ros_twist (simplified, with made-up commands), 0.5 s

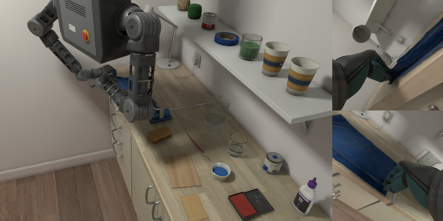R 166 29 28, 3 -2 -100, 95 -32 4, 0, tips 14 40 125, 22 49 125, 3 48 126, -12 47 122. L 322 355 27, 72 7 -69, -68 28 -68, 0, tips 14 -40 126, 21 -50 126, 4 -48 126, -13 -47 122. Base. Camera -646 -1049 958, 59 57 -57, 72 -69 6

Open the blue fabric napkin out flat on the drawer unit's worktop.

right_twist: {linear: {x: -0.002, y: 0.000, z: -0.011}, angular: {x: 0.00, y: 0.00, z: 0.00}}
right_gripper: {position: 0.000}
right_thumb: {thumb_x: 0.000, thumb_y: 0.000, thumb_z: 0.000}
right_index: {index_x: 0.000, index_y: 0.000, index_z: 0.000}
right_middle: {middle_x: 0.000, middle_y: 0.000, middle_z: 0.000}
right_ring: {ring_x: 0.000, ring_y: 0.000, ring_z: 0.000}
left_twist: {linear: {x: -0.001, y: 0.001, z: -0.007}, angular: {x: 0.00, y: 0.00, z: 0.00}}
left_gripper: {position: 0.000}
left_thumb: {thumb_x: 0.000, thumb_y: 0.003, thumb_z: 0.001}
left_index: {index_x: 0.000, index_y: 0.000, index_z: 0.000}
left_middle: {middle_x: 0.000, middle_y: 0.000, middle_z: 0.000}
left_ring: {ring_x: 0.000, ring_y: 0.000, ring_z: 0.000}
cmd_vel: {linear: {x: 0.000, y: 0.000}, angular: {z: 0.000}}
